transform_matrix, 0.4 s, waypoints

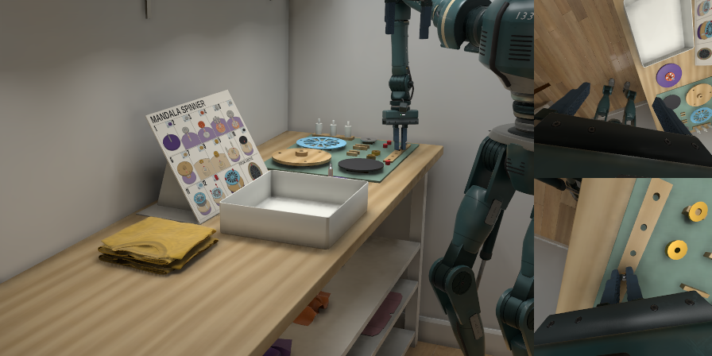R 45 -483 30, 7 14 -99, 93 -36 1, 12. L 507 51 478, 0 0 -100, 0 -100 0, 110. Base. Camera 1767 1499 668, -50 -82 -28, -86 52 0
right matrix: 0.352 0.933 0.069 0.045 0.922 -0.359 0.143 -0.483 0.159 0.013 -0.987 0.030; gripper: 0.012
left matrix: 1.000 0.000 0.001 0.507 0.000 -1.000 0.000 0.051 0.001 0.000 -1.000 0.478; gripper: 0.110
base: 0.000 0.000 0.000

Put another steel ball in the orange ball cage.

right matrix: 0.353 0.933 0.067 0.047 0.922 -0.359 0.144 -0.482 0.158 0.011 -0.987 0.049; gripper: 0.000
left matrix: 1.000 0.000 0.001 0.506 0.000 -1.000 0.000 0.051 0.001 0.000 -1.000 0.478
